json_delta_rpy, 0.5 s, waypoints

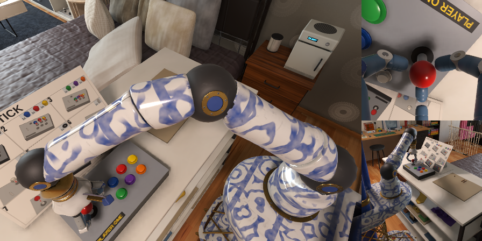R 495 385 903, 0 0 -100, 2 100 0, 39, tips 0 -28 132, 23 14 133, -24 14 133. Base. Camera 205 365 1505, 36 -50 -79, -80 -60 3

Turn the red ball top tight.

{"arm": {"position": {"x": -0.9, "y": -0.4, "z": 0.3}, "rotation": {"roll": -0.2, "pitch": -0.2, "yaw": 60.1}, "thumb": {"thumb_x": 0.0, "thumb_y": 0.9, "thumb_z": -0.1}, "index": {"index_x": 0.0, "index_y": -0.5, "index_z": -0.1}, "middle": {"middle_x": 0.1, "middle_y": 0.0, "middle_z": -0.1}}, "base": {"forward": 0.1, "left": 0.1, "turn_left": 0.0}}
